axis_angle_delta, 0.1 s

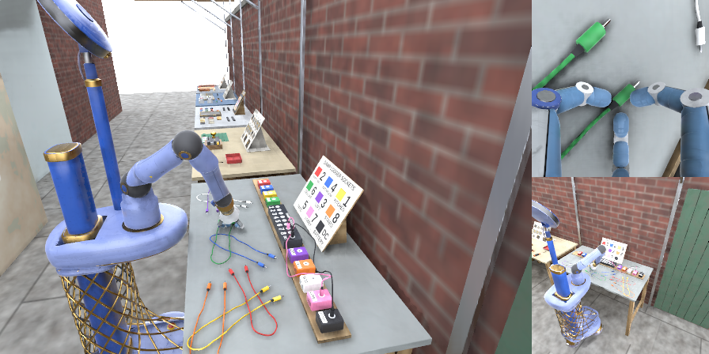R 429 106 848, 18 55 -82, 95 11 28, 25, tips 0 -20 132, 18 10 132, -17 11 132. Base. Camera 344 -1199 1618, 17 91 -38, 98 -19 -2

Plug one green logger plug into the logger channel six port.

position: 0.0 0.1 -0.7; rotation: -0.58 -0.80 -0.17 0.1; gripper: 2.4; thumb: 0.0 0.2 0.0; index: -0.1 -0.1 0.0; middle: 0.0 -0.1 0.1
base: 0.0 0.0 0.0
